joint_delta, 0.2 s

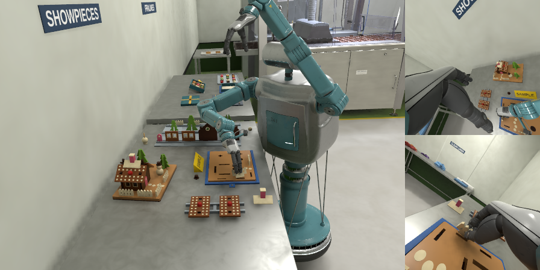R joints 88 20 -82 92 53 -35 38, 583 94 50, 14 40 -91, 64 67 39, 1, tips 15 39 125, 21 55 125, 4 55 125. L joints 159 -19 -49 7 56 -109 26, 495 10 525, 6 0 -100, -100 0 -6, 96, tips 15 12 123, 21 -106 124, 4 -106 125. Torso joints 204. Base. Camera 1441 892 711, -59 -71 -39, -75 66 -6

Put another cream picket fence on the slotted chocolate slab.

R498505498505503497499499t501512495i499492497m500496498 L485515501544501489520500 B500500500
